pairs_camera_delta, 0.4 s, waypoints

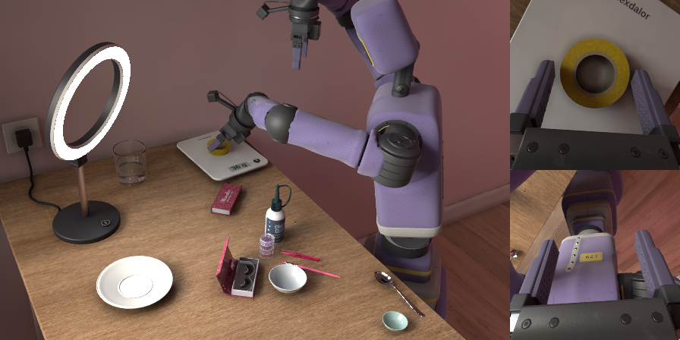R 105 -262 1421, -4 84 54, 26 -51 82, 68. L -92 -77 1628, -56 47 68, 52 -44 73, 68. Camera 859, 4 -84 -54

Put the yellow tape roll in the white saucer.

R: position x=+0 y=+0 z=+0 | L: position x=+8 y=-31 z=-25
